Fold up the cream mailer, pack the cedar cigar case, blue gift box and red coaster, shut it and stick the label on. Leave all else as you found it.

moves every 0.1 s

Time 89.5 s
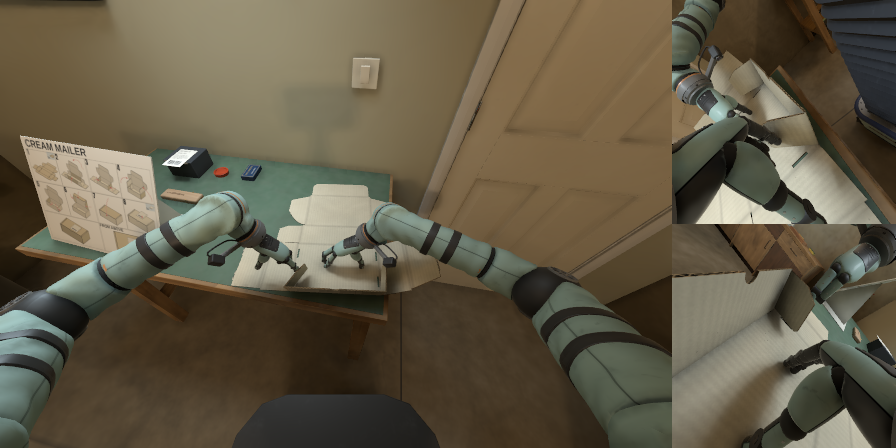C548 R503639332497600501400497504081t514490602i518588605m504589605e585592290 L463628322486599502401486503061t513511603i512411604m505464562e391589277 E500540

Rt499504500 L523506486i499498499
L517508485
L511508487
Rt499503501m501498501 L506504493i501500499e503508497
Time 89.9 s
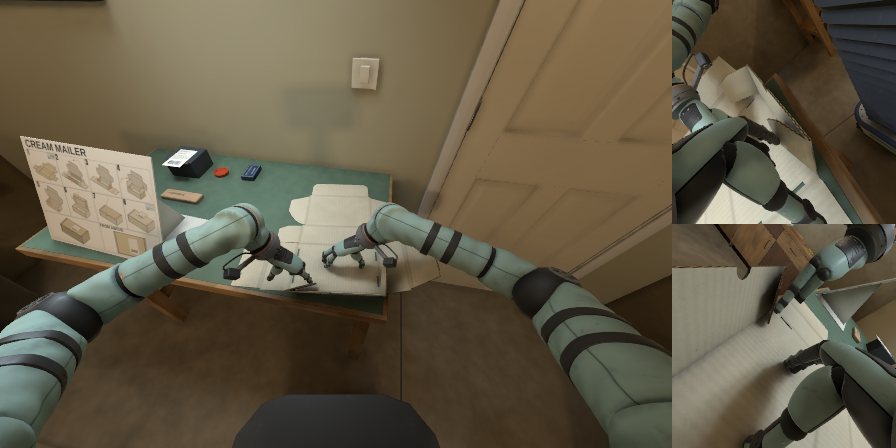C548 R503639332497600501400497504081t514491602i518588605m503590606e585592290 L470631316486599501401486503062t513511603i511410603m505464562e394592278 E500540

Li501501500
Rt498503501 Li502502501
Li502504502
Li501506502
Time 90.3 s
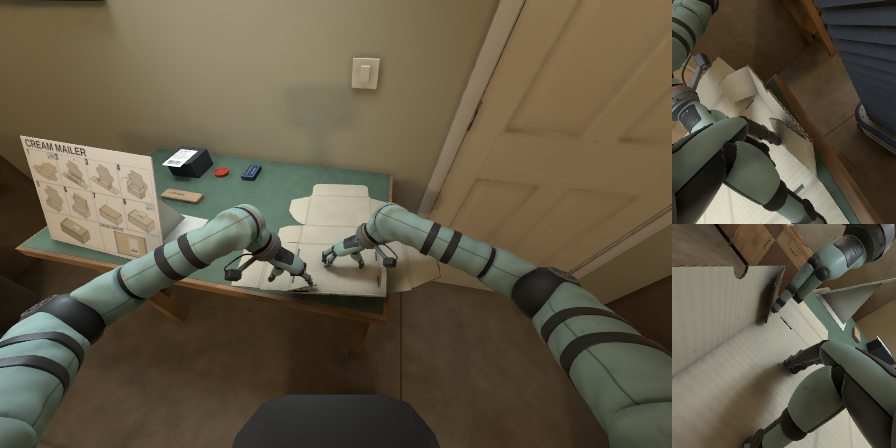C548 R503639332497600501400497504081t514490602i518588605m503589605e585592290 L470631316486599501401486503060t513511603i513413604m505464562e395593277 E500540

Li501506502
L499500500i501505501
Li501504501
L499500501
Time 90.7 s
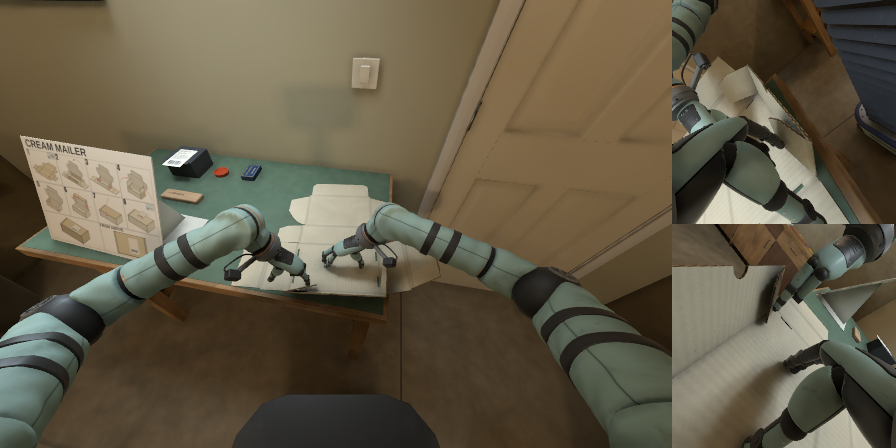C548 R503639332497600501400497504081t514491602i518588605m503590605e585592290 L470631316486599501401486503057t513511603i514419606m505464562e395593277 E500540

Rt498504500 Li500502501
Rt497504500
hold
Li500501500
Rm501498501 Li500500499
